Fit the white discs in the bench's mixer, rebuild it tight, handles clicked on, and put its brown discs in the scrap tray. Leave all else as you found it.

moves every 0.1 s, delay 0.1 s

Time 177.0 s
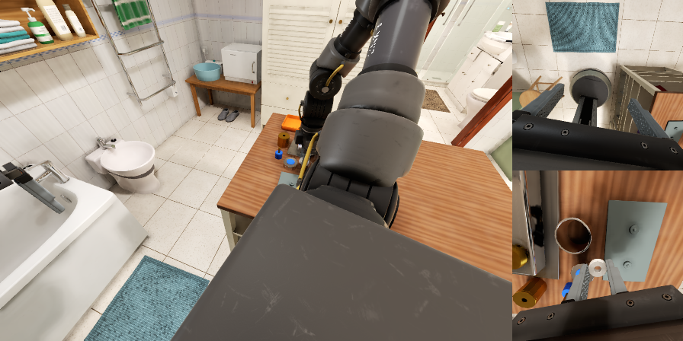C546 R544617382500600500496500400029e559492354 L411568280500600500551500586110e427475216 E441546

R518480553500505500500
R519485553500505500500
R519491553500506500500
R517499545501505500500
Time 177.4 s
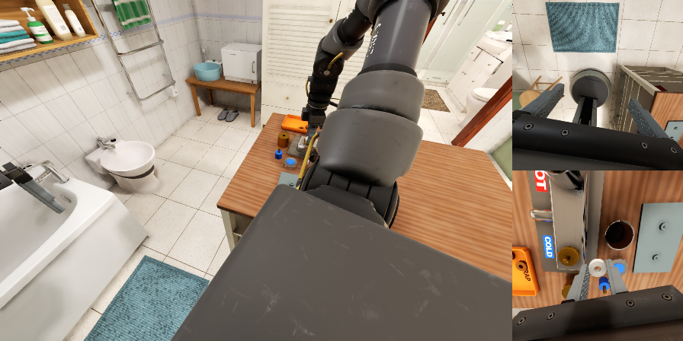C546 R551610403499600499489499401029e559495357 L411568280500600500551500586110e427475216 E441546

R511510532501503499500
R506513517501502499500
R502509506
R500502501
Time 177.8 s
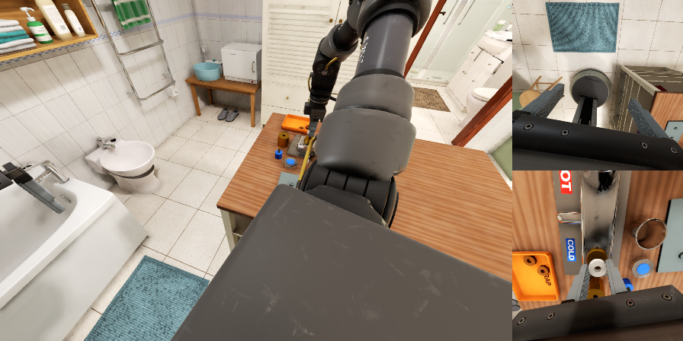C546 R555614412500600500485500401029e558501361 L411568280500600500551500586110e427475216 E441546

hold
R500499499
hold
R500505500
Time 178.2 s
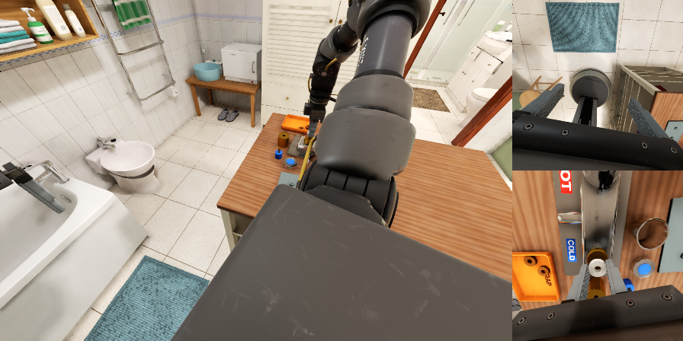C546 R555614412500600500485500401029e558501362 L411568280500600500551500586110e427475216 E441546

R500510500
R500515500
R500515500
R500511500
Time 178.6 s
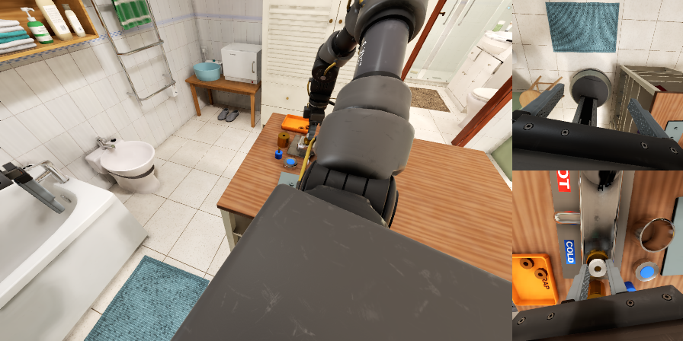C546 R555619412500600500485500401029e559505364 L411568280500600500551500586110e427475216 E441546

hold
hold
R500500499500500500519
hold
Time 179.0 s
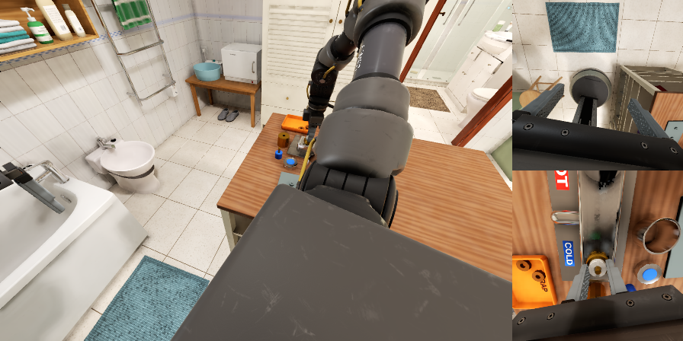C546 R555620412500600500485500401029e559505364 L411568280500600500551500586110e427475216 E441546

hold
hold
R499498499
R496490498
